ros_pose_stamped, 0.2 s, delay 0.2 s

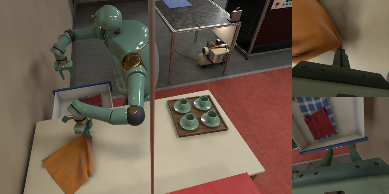R 460 -133 908, 1 0 -100, 98 -19 1, 48. L 441 354 850, -1 0 -100, -59 -81 1, 2. Base. Camera 399 1112 1774, -27 -67 -69, -92 40 -2
right_pose: {position: {x: 0.4605, y: -0.1334, z: 0.9080}, orientation: {x: 0.770, y: 0.638, z: 0.004, w: 0.000}}
right_gripper: {position: 0.0478}
left_pose: {position: {x: 0.4414, y: 0.3543, z: 0.8497}, orientation: {x: 0.951, y: -0.308, z: -0.006, w: 0.004}}
left_gripper: {position: 0.0021}
base: {forward: 0.0000, left: 0.0000, turn_left: 0.000}

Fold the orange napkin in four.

right_pose: {position: {x: 0.4605, y: -0.1333, z: 0.9079}, orientation: {x: 0.770, y: 0.638, z: 0.004, w: 0.000}}
left_pose: {position: {x: 0.4302, y: 0.3065, z: 0.8485}, orientation: {x: 0.946, y: -0.323, z: -0.007, w: 0.002}}
left_gripper: {position: 0.0000}
base: {forward: 0.0000, left: -0.0001, turn_left: 0.000}
